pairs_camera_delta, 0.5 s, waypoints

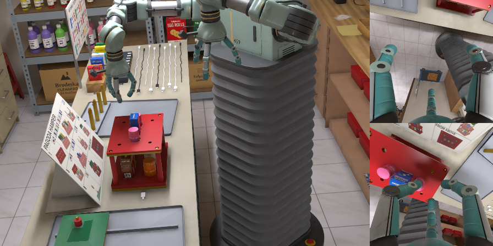R -238 -103 1968, 8 87 48, 8 -49 87, 45, tips 0 -31 147, 27 15 147, -26 15 146. L 91 -185 1675, 8 87 49, -65 -32 69, 142, tips 0 82 147, 71 -41 147, -71 -41 147. Base. Camera 1124, -8 -87 -49

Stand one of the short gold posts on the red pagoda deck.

R: position x=-67 y=-53 z=+201 rotation rx=+0.6 ry=+7.0 rz=+3.8 grip=+1 thumb thumb_x=+0 thumb_y=+0 thumb_z=+0 index index_x=-1 index_y=+0 index_z=+0 middle middle_x=+1 middle_y=+0 middle_z=+0 | L: position x=+0 y=-1 z=+0 rotation rx=-0.1 ry=+0.0 rz=+0.0 | base forward=+0 left=+0 turn_left=+0.0
